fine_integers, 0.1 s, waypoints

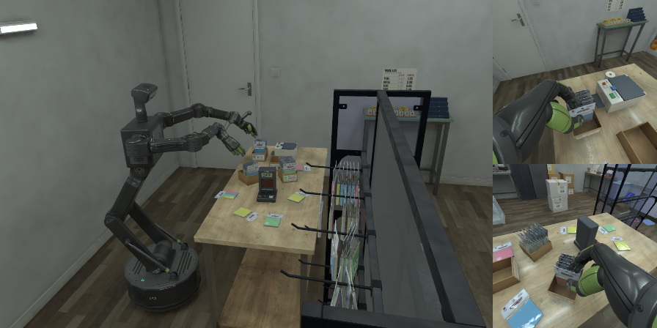R 602 88 191, 44 30 -85, 57 -82 0, 18, tips 14 30 125, 23 63 126, 6 64 125, -10 41 66, -21 39 60. L 670 415 190, 51 -7 -85, -13 -99 0, 19, tips 15 -30 124, 24 -63 125, 6 -64 125, -10 -40 66, -21 -39 60. Base. Camera 808 -2112 1091, -7 91 -40, 100 6 -4
60163,8843,19072,-27413,-8474,-7854,1834,1448,3022,12458,2342,6338,12562,616,6374,12529,-979,4058,6633,-2148,3868,5992,67038,41517,19035,29796,-1989,8353,1874,1484,-2990,12389,2407,-6330,12518,645,-6398,12509,-988,-4003,6622,-2113,-3880,5978,0,0,0

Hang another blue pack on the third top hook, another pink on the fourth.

60378,8403,17780,-27406,-8490,-7875,1819,1446,3031,12457,2339,6335,12563,614,6379,12526,-981,4062,6633,-2129,3865,6000,66988,42122,17563,29789,-1995,8373,1952,1542,-2913,12381,2413,-6375,12473,655,-6436,12519,-994,-3994,6619,-2087,-3878,5978,-11,50,2
